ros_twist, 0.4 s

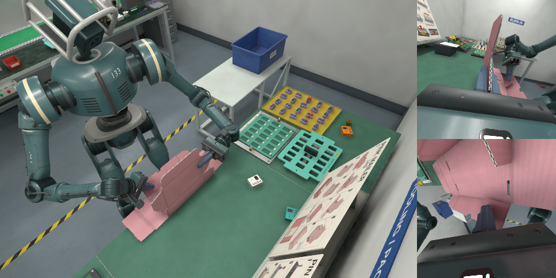R 355 -6 848, -19 61 -77, 23 -73 -64, 0. L 445 185 951, 27 -96 0, -96 -27 0, 2. Base. Camera 991 -72 1755, -58 33 -74, 55 84 -6

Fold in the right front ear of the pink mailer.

right_twist: {linear: {x: 0.002, y: -0.002, z: -0.001}, angular: {x: 0.00, y: 0.00, z: 0.00}}
right_gripper: {position: 0.000}
left_twist: {linear: {x: 0.000, y: 0.000, z: 0.000}, angular: {x: 0.00, y: 0.00, z: 0.00}}
left_gripper: {position: 0.000}
cmd_vel: {linear: {x: 0.000, y: 0.000}, angular: {z: 0.000}}
